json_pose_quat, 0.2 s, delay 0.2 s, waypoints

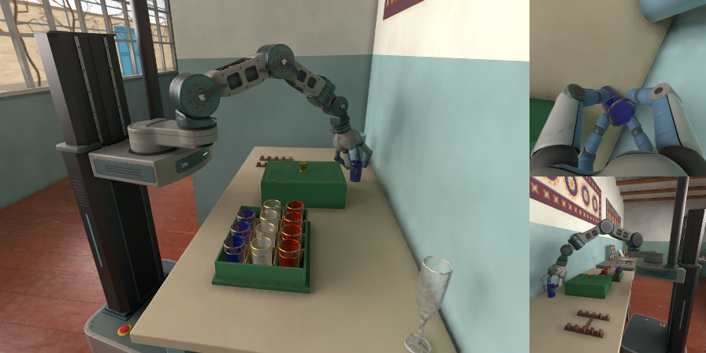R 630 449 67, 34 25 -91, 94 -18 30, 44, tips 0 -31 157, 33 0 157, 0 32 157, -30 0 157. Base. Camera 708 -690 481, -35 85 -39, 93 37 -2
{"arm": {"position": [0.630, 0.449, 0.067], "rotation": [0.016, 0.739, 0.638, 0.214], "gripper": 0.044, "thumb": [0.000, -0.031, 0.157], "index": [0.033, 0.000, 0.157], "middle": [0.000, 0.032, 0.157], "ring": [-0.030, 0.000, 0.157]}, "base": [0.000, 0.000, 0.000]}

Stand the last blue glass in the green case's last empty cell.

{"arm": {"position": [0.630, 0.449, 0.066], "gripper": 0.055, "thumb": [0.000, -0.039, 0.157], "index": [0.040, 0.000, 0.157], "middle": [0.000, 0.039, 0.157], "ring": [-0.038, 0.000, 0.157]}, "base": [0.001, 0.000, 0.001]}
